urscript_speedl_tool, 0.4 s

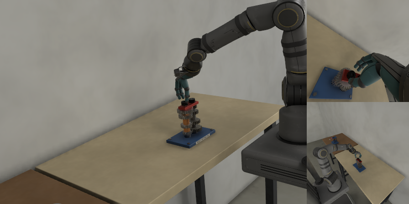R 63 454 1411, 0 100 -1, -39 1 92, 31, tips 13 18 105, 20 61 105, 5 61 106. Base. Camera 624, -3 31 95, 99 11 0

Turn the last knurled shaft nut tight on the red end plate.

speedl(in_tool([0.000, 0.000, 0.000, 0.01, -0.01, -1.43]), a=5)
rq_move(156)
set_thumb([0.000, 0.000, 0.000])
set_index([0.000, 0.000, 0.000])
set_middle([0.000, 0.000, 0.000])
set_base([0.000, 0.000, 0.000])
